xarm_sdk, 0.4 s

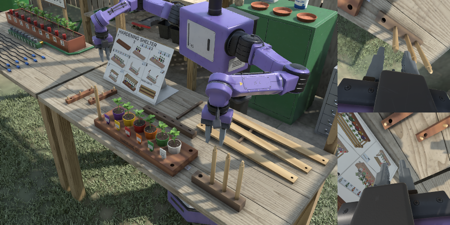R 439 -400 184, 0 0 -100, 98 -17 0, 22. L 470 494 249, 0 0 -100, -57 82 0, 36. Base. Camera 1118 1136 1008, -47 -66 -58, -81 58 -1
right.set_servo_cartesian([438.7, -399.9, 183.7, -179.7, -0.1, 79.9])
right.set_gripper_position(198)
left.set_servo_cartesian([470.1, 493.8, 248.9, -179.8, 0.0, -144.9])
left.set_gripper_position(325)
base.move(0.0, 0.0, 0.0)

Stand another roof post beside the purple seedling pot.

right.set_servo_cartesian([438.8, -400.2, 183.7, -179.8, -0.2, 79.9])
left.set_servo_cartesian([468.2, 498.2, 248.8, -180.0, 0.1, -144.9])
